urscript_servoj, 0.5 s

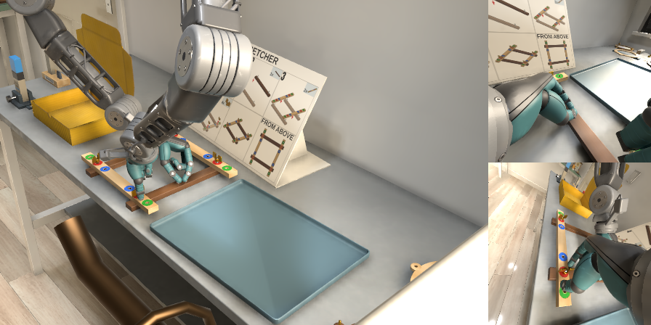R joints -31 51 -74 106 122 21 -131, -80 -118 851, 1 0 -100, 27 96 0, 20, tips 15 22 124, 15 71 126, 7 43 74, -10 40 66. L joints -45 3 -33 81 -36 8 58, 43 -89 824, -11 -62 -78, -98 18 -1, 0, tips 19 -39 122, 17 -54 122, 7 -44 73, -10 -41 65. Torso joints 688. Base. Camera -464 -1223 1599, 45 74 -51, 85 -52 0
servoj([-0.5397, 0.8926, -1.2834, 1.8480, 2.1313, 0.3619, -2.2881]) # right
rq_move(201) # right
set_thumb([0.015, 0.022, 0.124]) # right
set_index([0.015, 0.071, 0.126]) # right
set_middle([0.007, 0.043, 0.074]) # right
set_ring([-0.010, 0.040, 0.066]) # right
servoj([-0.7886, 0.0452, -0.5795, 1.4150, -0.6303, 0.1310, 1.0089]) # left
rq_move(255) # left
set_thumb([0.019, -0.039, 0.122]) # left
set_index([0.017, -0.054, 0.122]) # left
set_middle([0.007, -0.044, 0.073]) # left
set_ring([-0.010, -0.041, 0.065]) # left
set_torso([0.688])
set_base([0.000, 0.000, 0.0000])

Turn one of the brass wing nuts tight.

servoj([-0.5210, 0.8794, -1.3041, 1.8516, 2.1688, 0.3796, -2.3211]) # right
rq_move(236) # right
set_thumb([0.015, 0.031, 0.124]) # right
set_index([0.015, 0.063, 0.126]) # right
set_ring([-0.010, 0.041, 0.066]) # right
servoj([-0.7829, 0.0294, -0.5652, 1.3797, -0.6359, 0.1369, 0.9964]) # left
rq_move(236) # left
set_thumb([0.015, -0.031, 0.124]) # left
set_index([0.015, -0.062, 0.125]) # left
set_middle([0.007, -0.043, 0.073]) # left
set_torso([0.687])
